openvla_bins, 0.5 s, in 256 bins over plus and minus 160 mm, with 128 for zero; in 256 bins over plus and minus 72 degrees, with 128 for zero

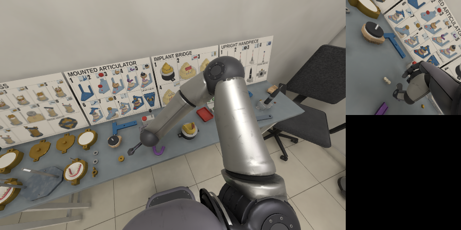R -135 115 617, 0 59 81, -45 -72 53, 9, tips 15 24 91, 15 55 92, 6 37 62, -8 34 56. Base. Head -14 54. Camera 616, 0 -59 -81

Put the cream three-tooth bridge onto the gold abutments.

119 149 153 128 128 128 29 128 128 128 128 128 128 128 128 128 128 128 128 128 128 128 128 128
